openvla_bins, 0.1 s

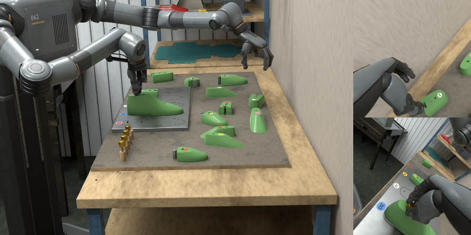R -150 -100 1905, 4 93 36, 4 -37 93, 6, tips 16 36 123, 25 60 125, 6 57 124, -14 43 57. L 300 -196 1963, 5 95 32, -94 -7 33, 60, tips 16 -9 123, 27 -85 125, 6 -85 124, -13 -40 66. Base. Camera 634, -4 -95 -32

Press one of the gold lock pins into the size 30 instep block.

128 124 127 128 128 128 0 128 128 128 128 128 128 128 128 128 128 128 128 128 128 128 128 128 128 158 128 128 128 128 128 128 128 128 128 128 128 128 128 128 128
